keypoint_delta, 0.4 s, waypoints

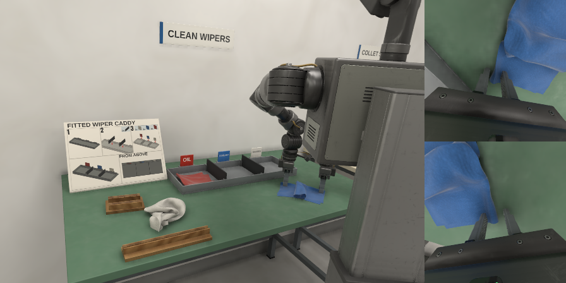R 550 568 1250, 0 100 0, 36 0 93, 36. L 391 568 1299, -1 100 0, -24 0 -97, 25. Base. Camera 583, 2 28 96, 100 -6 0

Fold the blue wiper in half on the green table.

R500503500513500534487500467 L500502501507500525495500476
